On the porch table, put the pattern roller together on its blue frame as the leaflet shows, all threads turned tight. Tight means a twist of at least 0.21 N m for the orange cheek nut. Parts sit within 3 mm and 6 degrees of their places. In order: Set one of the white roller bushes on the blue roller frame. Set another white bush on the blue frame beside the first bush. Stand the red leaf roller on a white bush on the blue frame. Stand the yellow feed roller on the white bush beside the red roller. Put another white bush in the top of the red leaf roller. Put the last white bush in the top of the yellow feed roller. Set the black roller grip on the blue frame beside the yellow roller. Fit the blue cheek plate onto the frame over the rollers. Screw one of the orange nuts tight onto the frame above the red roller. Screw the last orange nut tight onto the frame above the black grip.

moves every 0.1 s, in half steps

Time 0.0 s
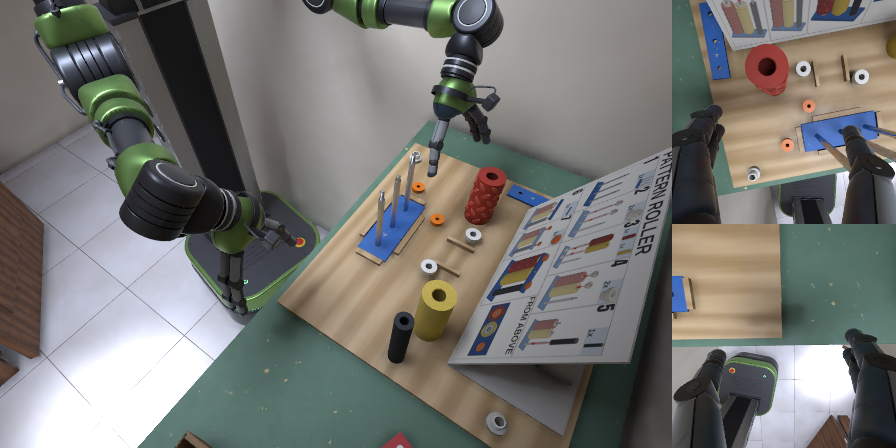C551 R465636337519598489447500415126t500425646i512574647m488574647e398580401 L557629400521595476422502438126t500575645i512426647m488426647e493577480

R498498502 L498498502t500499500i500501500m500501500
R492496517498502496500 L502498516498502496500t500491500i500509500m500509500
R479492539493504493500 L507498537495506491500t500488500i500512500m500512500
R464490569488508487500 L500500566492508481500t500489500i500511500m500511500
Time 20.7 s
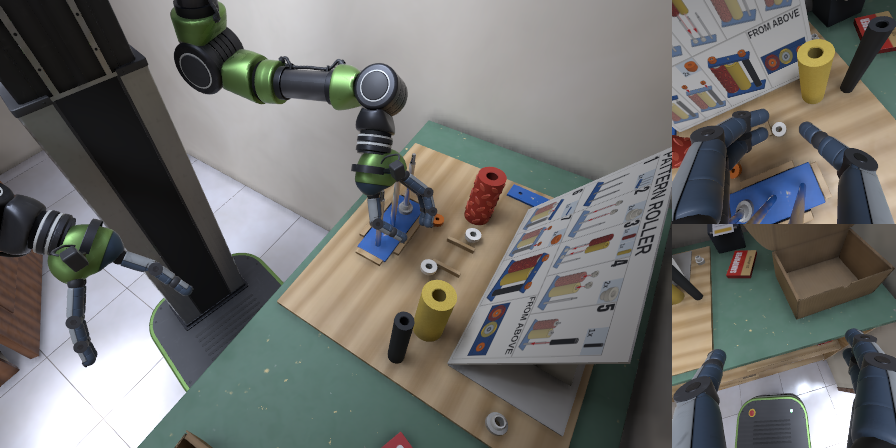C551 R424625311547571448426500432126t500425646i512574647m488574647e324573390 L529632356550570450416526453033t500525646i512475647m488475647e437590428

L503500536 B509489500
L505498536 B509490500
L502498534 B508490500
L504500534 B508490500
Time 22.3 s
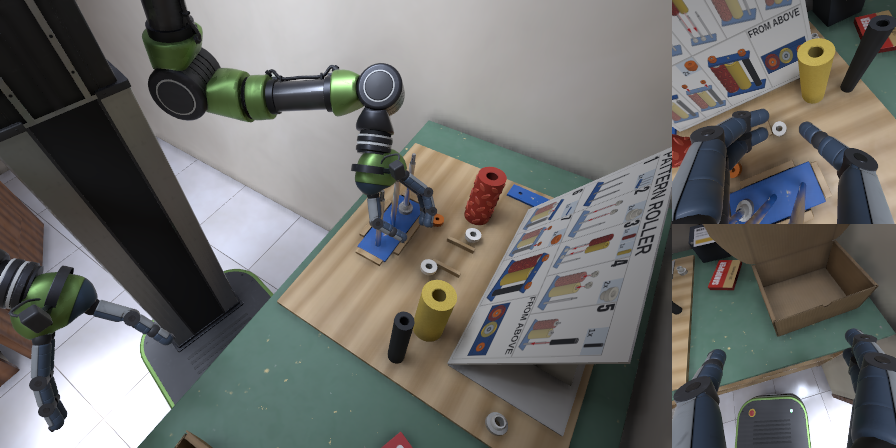C551 R421625292547571448426500432126t500425646i512574647m488574647e322573371 L529632356550570450416526453033t500525646i512475647m488475647e431590407

L502498518 B504495500
L502498516 B503496500
L500498514 B503496500
L500500512 B503496500
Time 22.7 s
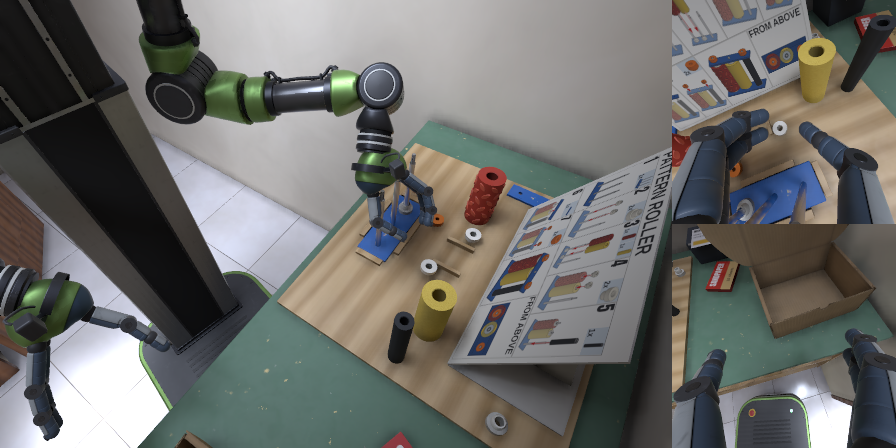C551 R421625290547571448426500432126t500425646i512574647m488574647e322573368 L529632357550570450416526453033t500525646i512475647m488475647e430590405

L499500510 B503497500
L501500508 B502498500
L501500508 B502498500
hold
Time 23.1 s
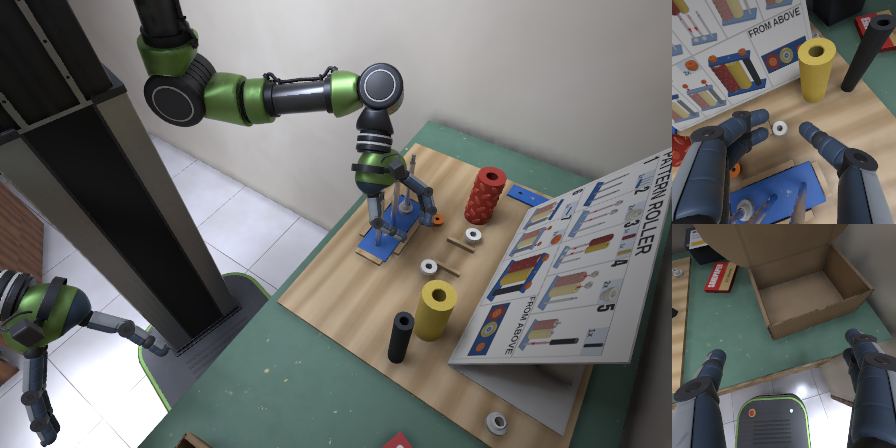C551 R421625288547571448426500432126t500425646i512574647m488574647e321573367 L529632357550570450416526453033t500525646i512475647m488475647e430590403

L499498506 B501499500
hold
hold
hold
L499498496
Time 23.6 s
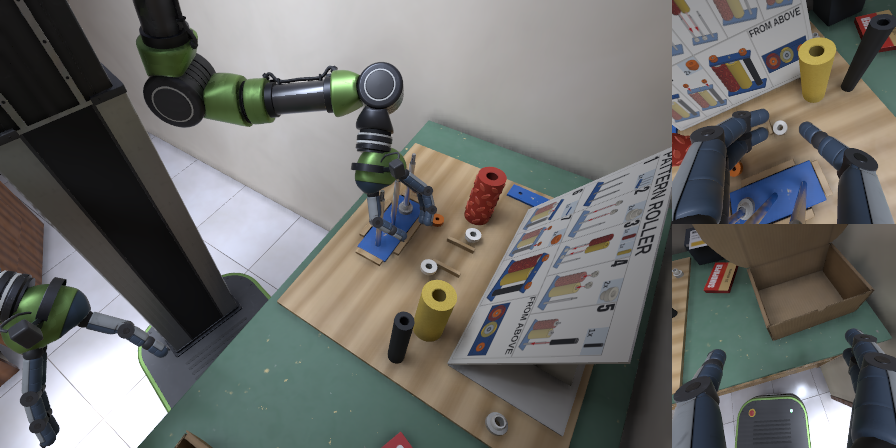C551 R421625288547571448426500432126t500425646i512574647m488574647e321573366 L529632357550570450416526453033t500525646i512475647m488475647e430590402

L507490477500494500500
L516480452500486500500
L526468420500476500500
L531462397500470500500
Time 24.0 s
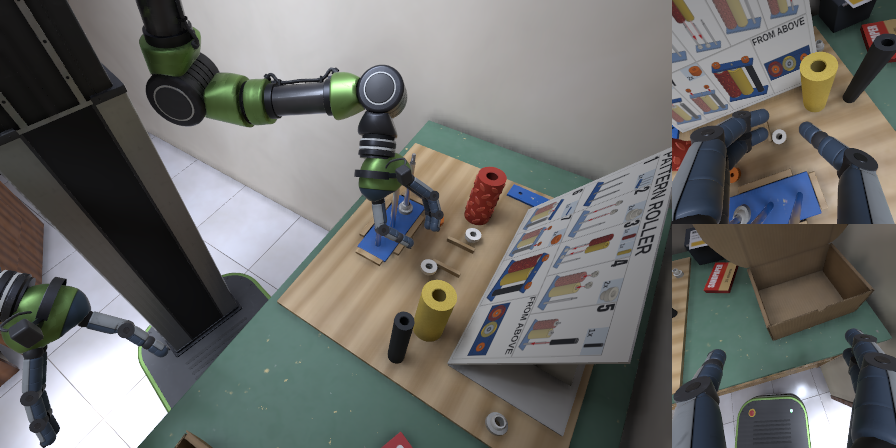C551 R421625288547571448426500432126t500425646i512574647m488574647e321573366 L531630350553571454419526447033t500525646i512475647m488475647e432590403

L533460381500466498500
L532462373500464498500
L527472367498462498500
L521482364498462500500
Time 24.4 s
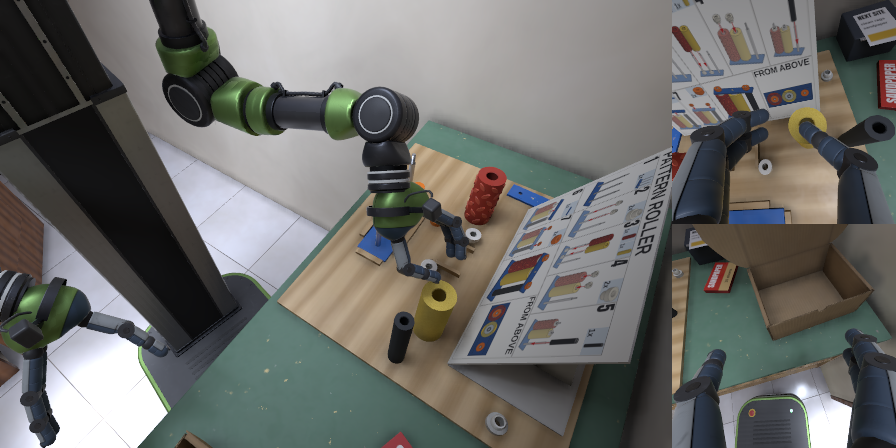C551 R421625288547571448426500432126t500425646i512574647m488574647e321573366 L537624329562571467433527431033t500525646i512475647m488475647e440590402

L513500363498462500500
L505520366498462498500
L493550380498462498500
L487576395498462498500
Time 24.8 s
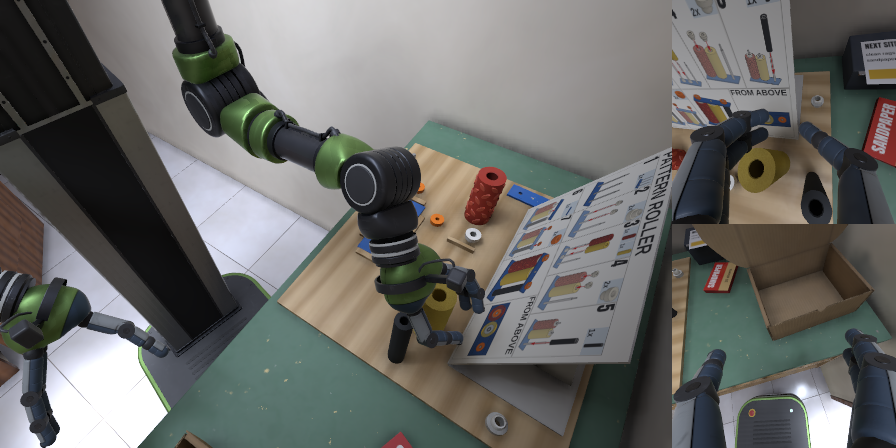C551 R421625288547571448426500432126t500425646i512574647m488574647e321573366 L539627307569571482451527417033t500525646i512476647m488475647e450590393

L497592410498468498500
L518596417500474498500
L545586426
L566570433500492500500
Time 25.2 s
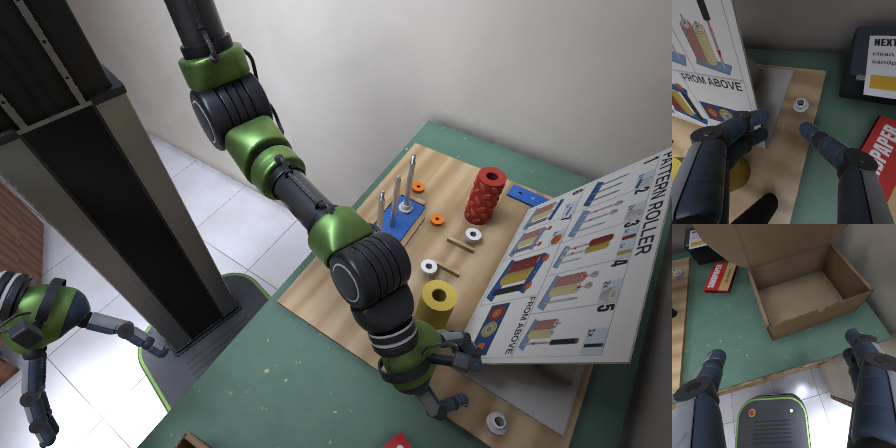C551 R421625288547571448426500432126t500425646i512574647m488574647e321573366 L541642291571570494465527410033t500525646i512476647m488475647e457587380

L568552447
L558536462
L534520482
hold
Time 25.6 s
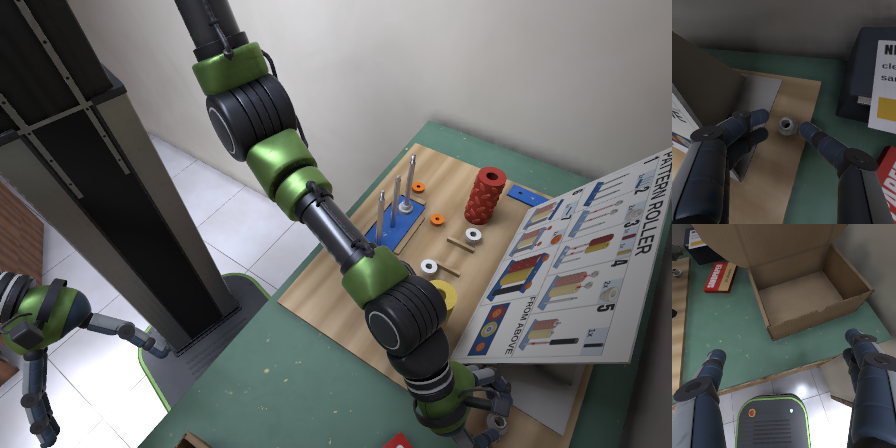C551 R421625288547571448426500432126t500425646i512574647m488574647e321573366 L551650283571570495467527410033t500525646i512475647m488475647e467581368

hold
L500498502
hold
hold
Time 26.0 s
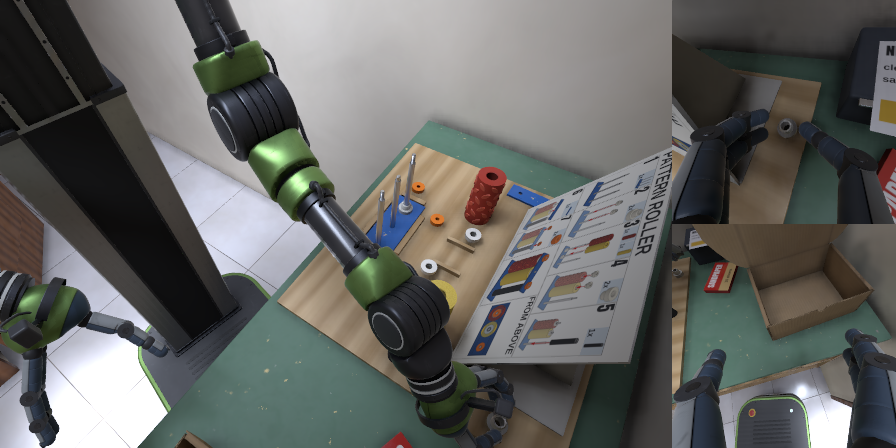C551 R421625288547571448426500432126t500425646i512574647m488574647e321573366 L552650283571570495466527410033t500525646i512475647m488475647e468580367

hold
hold
hold
L506516503
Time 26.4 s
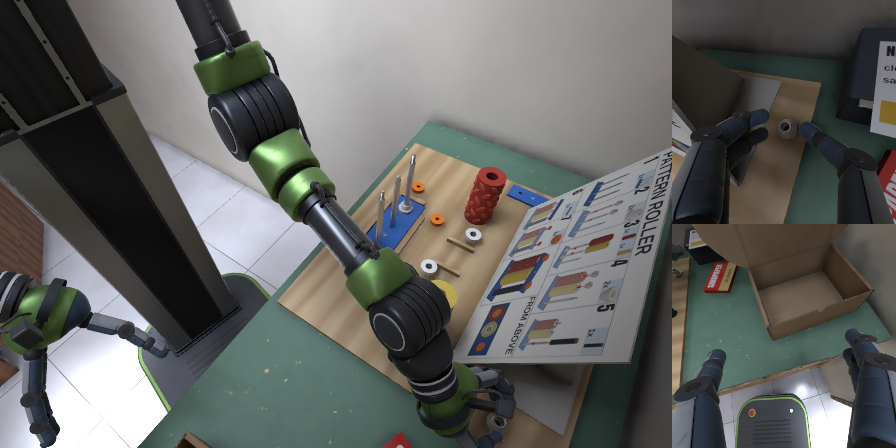C551 R421625288547571448426500432126t500425646i512574647m488574647e321573366 L552650283571570495466527410033t500525646i512475647m488475647e468580367

L515534504
L519544504
L519542504
L514536502
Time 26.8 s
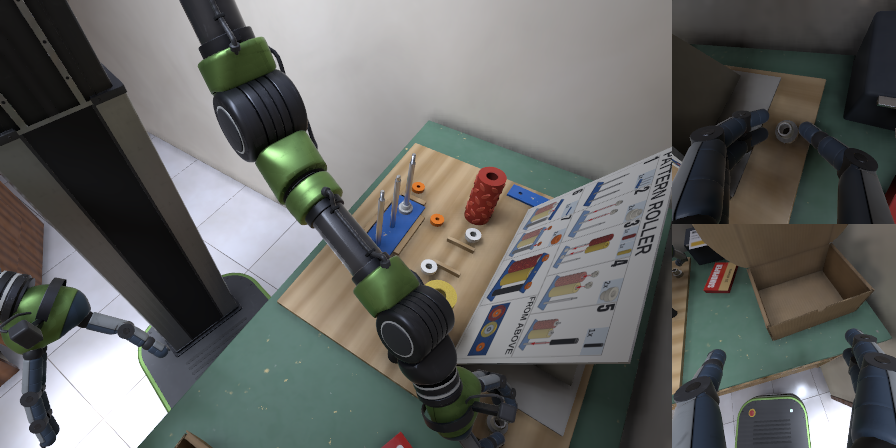C551 R421625288547571448426500432126t500425646i512574647m488574647e321573366 L555657283571570495467527410033t500525646i512475647m488475647e472577364

L510528503t500495500i500504500m500505500
L504518501i500510500m500506500
L502508502t500495500i500505500m500506500
Lt500495500i500505500m500506500
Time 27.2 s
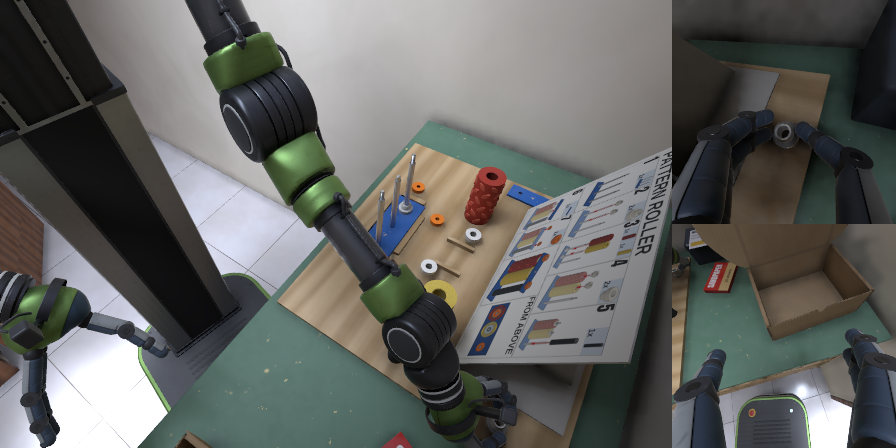C551 R421625288547571448426500432126t500425646i512574647m488574647e321573366 L556661283571570495467527410022t500521646i512482647m488480647e475575361

Lt500495500i500504500m500505500
Lt500493498i500506498m500506498
Lt500487495i500512496m500511496
Lt500491496i500507497m500508497
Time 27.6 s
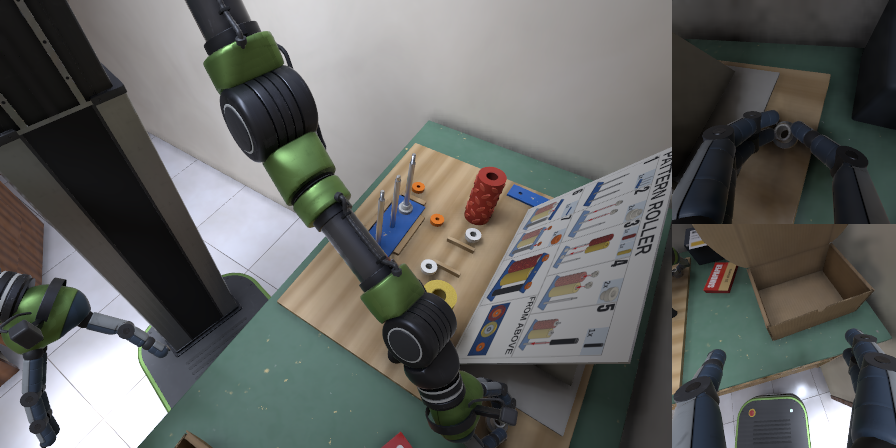C551 R421625288547571448426500432126t500425646i512574647m488574647e321573366 L556661284571570495466527410012t500515645i512488645m488484647e475575361

Lt500495499i500503500m500507498
L496486497t500499500i500498501m500506498
L491464491
L477446495i500498501
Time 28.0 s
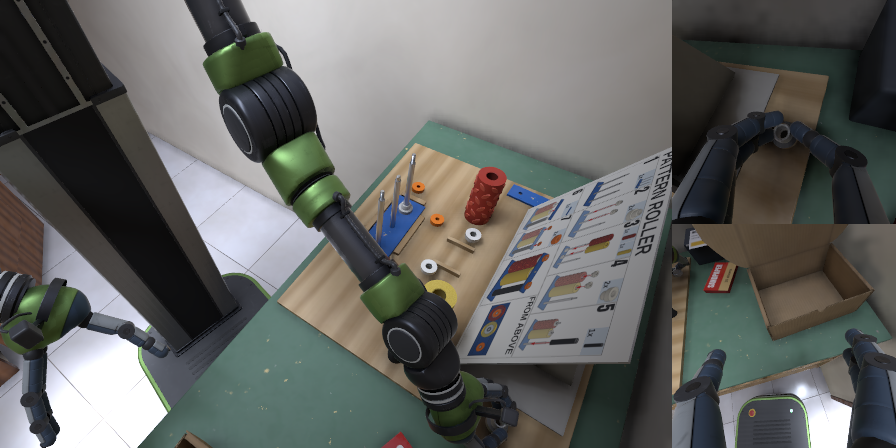C551 R421625288547571448426500432126t500425646i512574647m488574647e321573366 L556659283571570495466527410011t500515645i512490645m488483647e474575361

L459436509t500499500i500498501m500505499
L438436532m500504499
L418438555t500498499
L410432568500504500500t500496499i500501500m500505499
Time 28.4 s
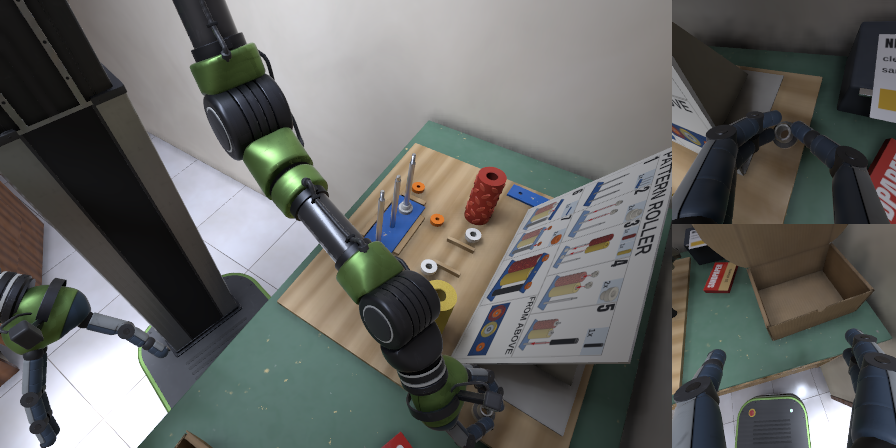C551 R421625288547571448426500432126t500425646i512574647m488574647e321573366 L547648286571570494466527410013t500516645i512489646m488484647e463584373

L416418571500508500500
L436400567500514500500m500506498
L459386560500518500500
L478380561500522498500t500497499m500505498
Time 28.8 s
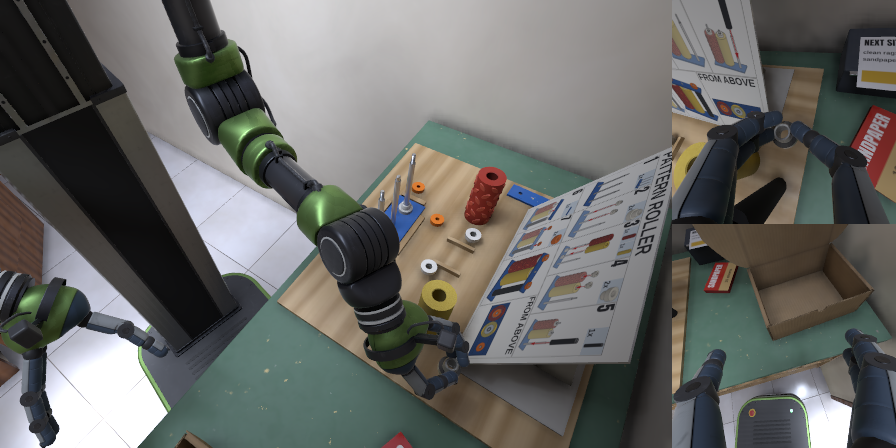C551 R421625288547571448426500432126t500425646i512574647m488574647e321573366 L535633298570571489460526412012t500516645i512490646m488484647e451589388

L487384570500524498500t500498499i500499500
L489404590500524500500t500499500m500504499
L488432612500520500500i500498501
L484460629500518500500
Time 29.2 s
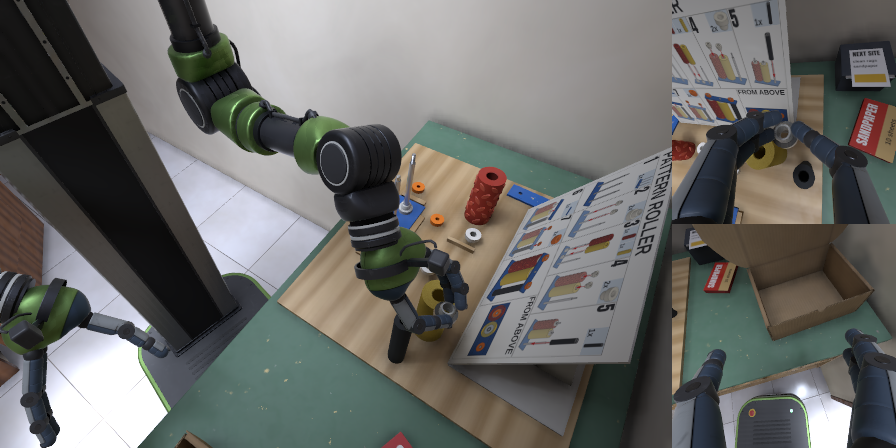C551 R421625288547571448426500432126t500425646i512574647m488574647e322573366 L533615312568570479448526419013t500517646i512489646m488484647e445590398

L483482637502514500500
L481492639502512500500m500503499
L483498639502512498500
L484500641500512498500
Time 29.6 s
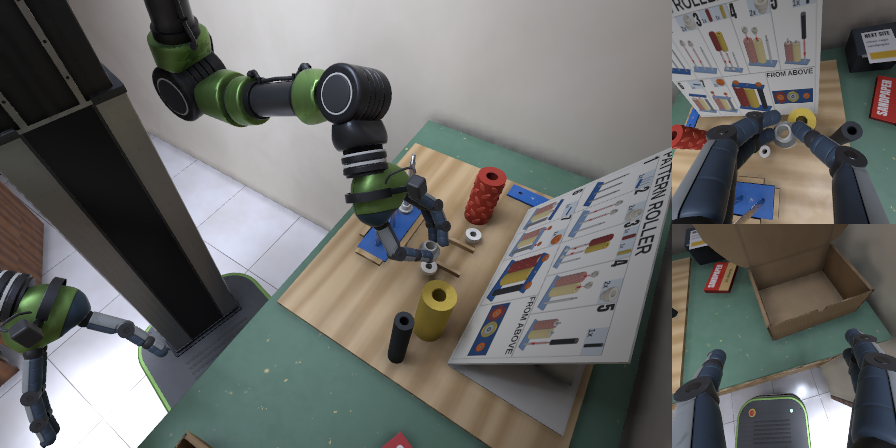C551 R421625288547571448426500432126t500425646i512574647m488574647e321573366 L530613336566570474441527424013t500517646i512488646m488484647e432590407

L484502641500512500500
L484500641500510500500t500499499
L483500639500510500500i500499500
L483502637502510500500
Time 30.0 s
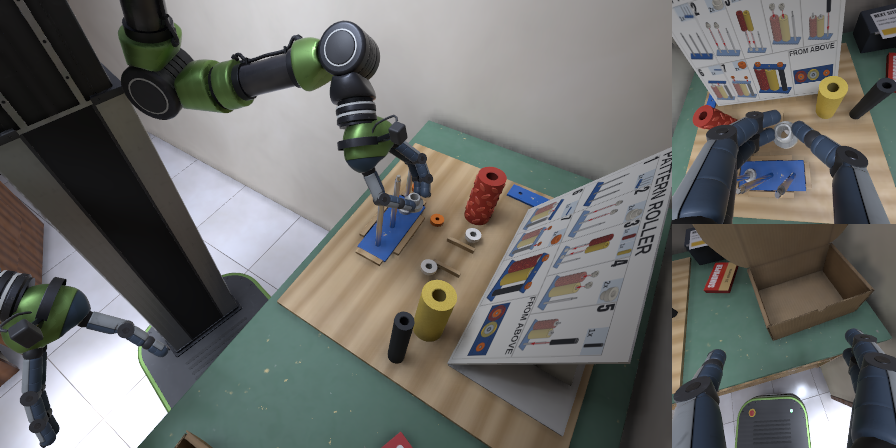C551 R421625288547571448426500432126t500425646i512574647m488574647e321573366 L527613360564570468436526428014t500517646i512488646m488484647e420588405

L485502633502510500500t500498500
L486508613502510500500t500496499i500502499m500504499
L490518582t500495498i500503499m500505498
L496522549500504500500i500502499
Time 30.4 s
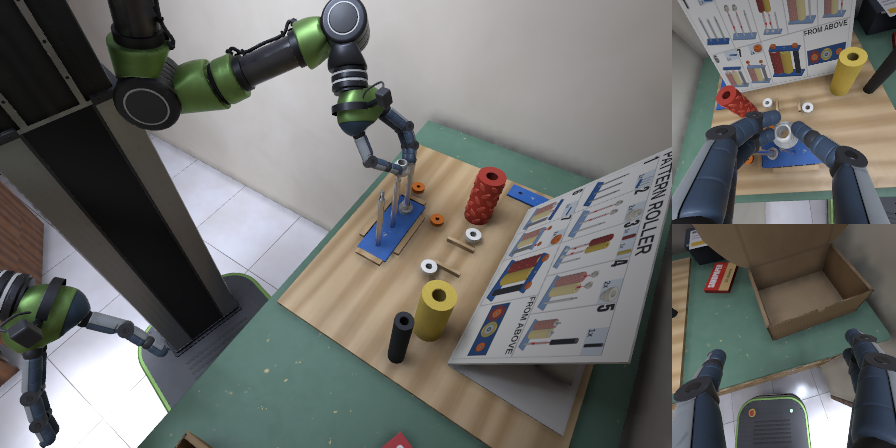C551 R421625288547571448426500432126t500425646i512574647m488574647e321573366 L525614380562570465432527432013t500516645i512489646m488484647e419588397

L499516522t500497499
Lm500505499
hold
hold
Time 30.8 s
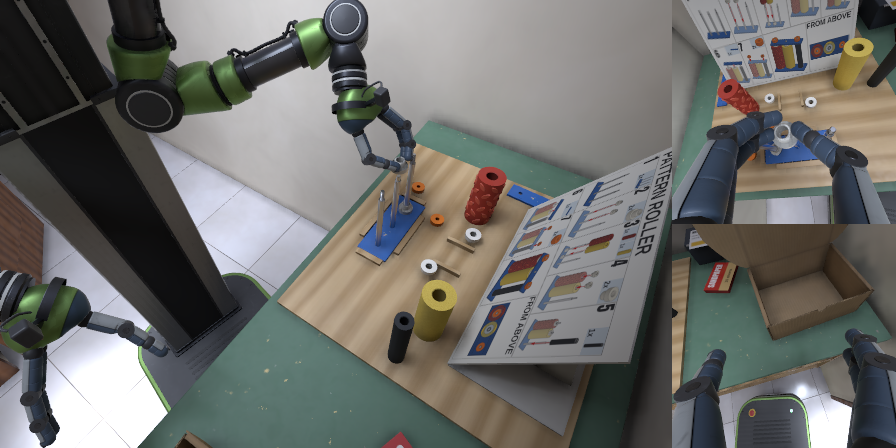C551 R421625288547571448426500432126t500425646i512574647m488574647e321573366 L524616382562570464431527433012t500516645i512490645m488484647e419588396

Lm500505498
hold
hold
hold
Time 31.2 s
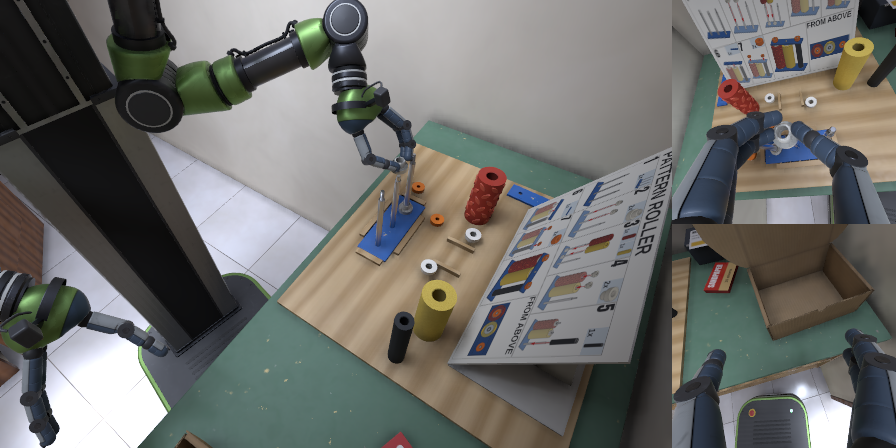C551 R421625288547571448426500432126t500425646i512574647m488574647e321573366 L524616382562570464431527433012t500516645i512490645m488484647e419588396

hold
L502514502
L502528502
L502538502
L500538500
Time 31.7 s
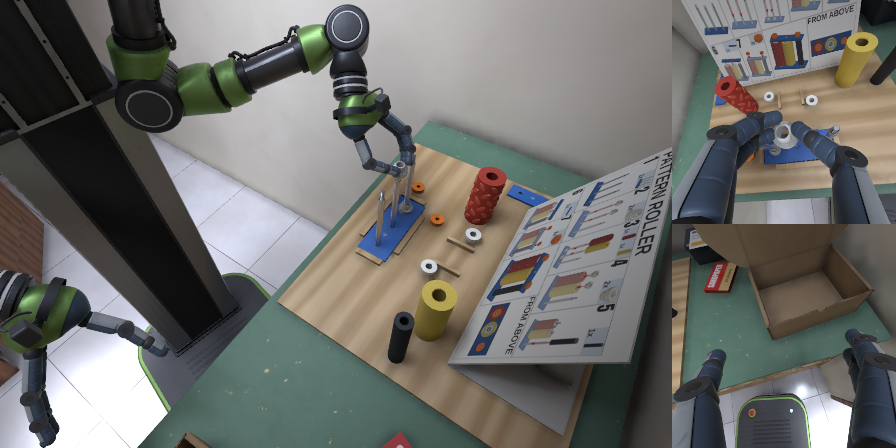C551 R421625288547571448426500432126t500425646i512574647m488574647e321573366 L525620383562570464431527433012t500516645i512490645m488484647e419588396

L500536500
L500532500
L498522500
hold
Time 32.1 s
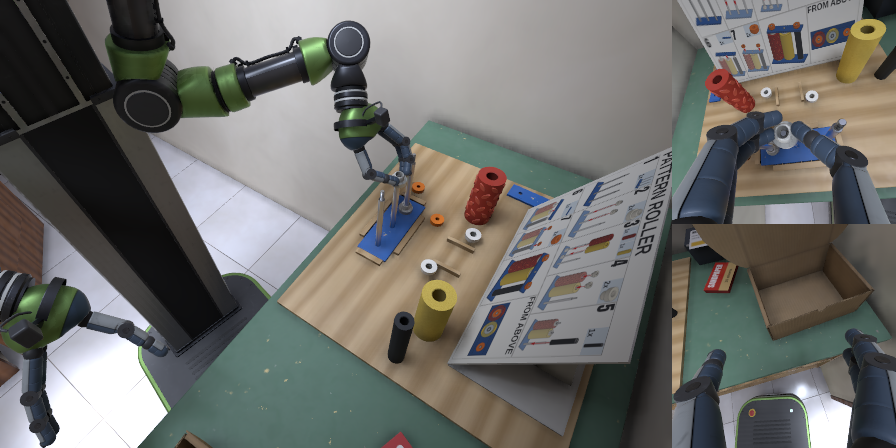C551 R421625288547571448426500432126t500425646i512574647m488574647e321573366 L525626383562570464431527433012t500516645i512490645m488484647e419587396

hold
L500502500
hold
L500500500
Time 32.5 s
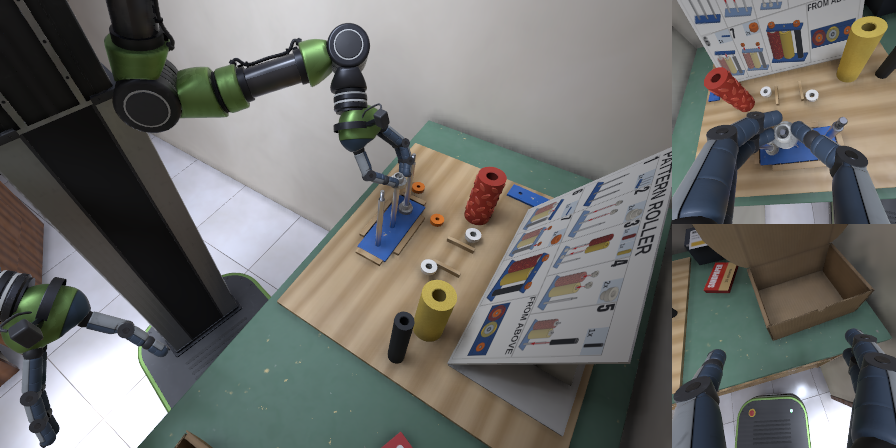C551 R421625288547571448426500432126t500425646i512574647m488574647e321573366 L525626383562570464431527433012t500516645i512490645m488484647e418587396

hold
L500502500
L500522500
L500548500
L500576500
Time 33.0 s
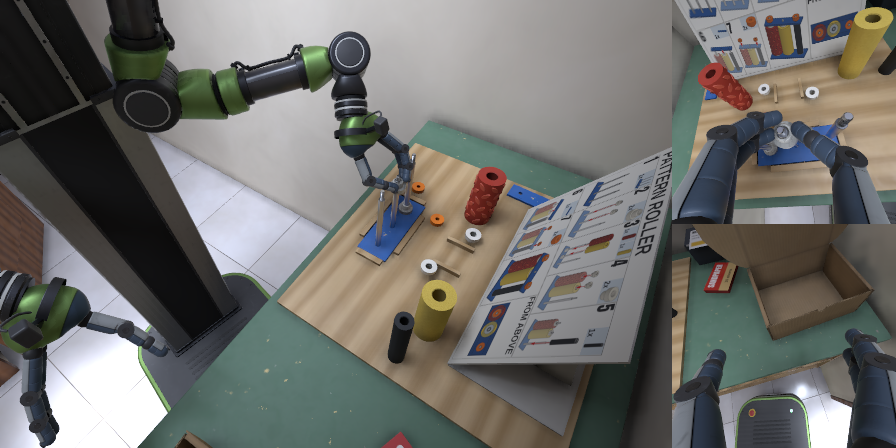C551 R421625288547571448426500432126t500425646i512574647m488574647e321573366 L525631383562570464431527433012t500516645i512490645m488484647e419587396

L500596500
L500606500
L498608500
L498596500
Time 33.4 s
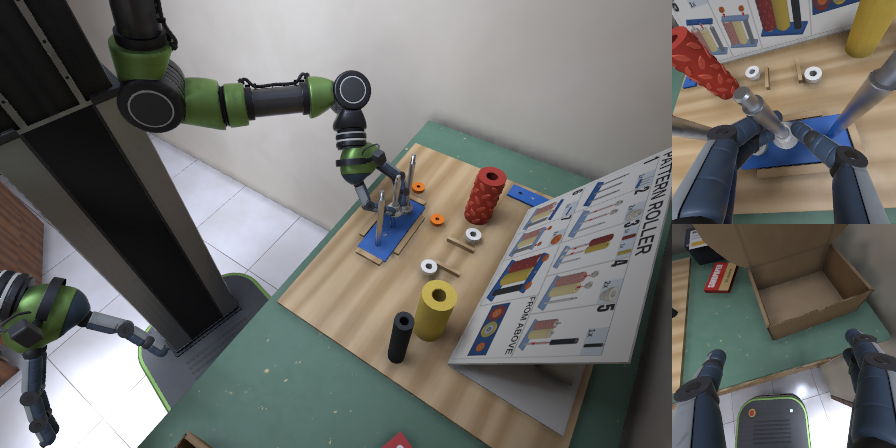C551 R421625288547571448426500432126t500425646i512574647m488574647e321573366 L525649383562570464431527433012t500516645i512490645m488484647e420588396

L498580500
L500558502
L498540502
L498522500
